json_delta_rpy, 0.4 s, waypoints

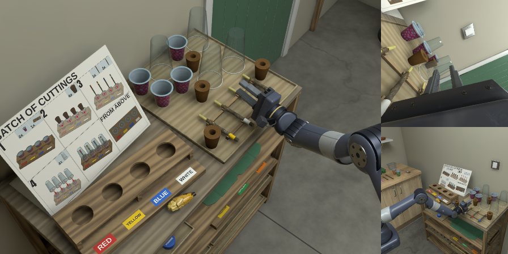R 822 -225 128, 100 -1 8, -8 -14 99, 27. Base. Camera 273 550 1139, 43 -43 -79, -70 -71 1

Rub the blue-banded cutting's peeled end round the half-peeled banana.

{"arm": {"position": {"x": -20.4, "y": -62.0, "z": -19.3}, "rotation": {"roll": -41.9, "pitch": 1.1, "yaw": -0.3}}, "base": {"forward": -0.1, "left": 0.0, "turn_left": 0.0}}
